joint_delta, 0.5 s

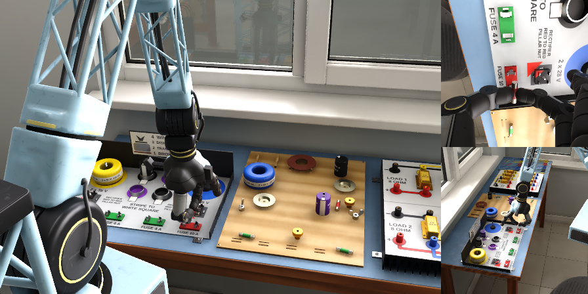R joints -5 32 4 134 -16 9 15, 528 76 43, 8 1 -100, 98 16 8, 2, tips 0 -14 158, 30 95 176, 0 12 160, -30 95 176. Torso joints 505. Base. Camera -294 -512 841, 73 44 -52, 49 -87 -4

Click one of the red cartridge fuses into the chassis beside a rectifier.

R509518514501475479465498t500504498i500500499m500493496r500500500 B500500500
